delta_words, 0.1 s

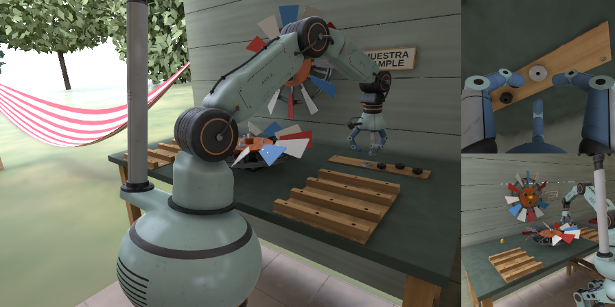R 478 342 972, 0 100 1, 20 -1 98, 48, tips 0 -31 132, 28 16 132, -28 16 133. Base. Camera 390, -2 31 95, 100 6 0

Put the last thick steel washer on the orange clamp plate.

R left 1 down 14 away 1 tipaway 0 close 1t500500500i500500500m500500499 B500500500
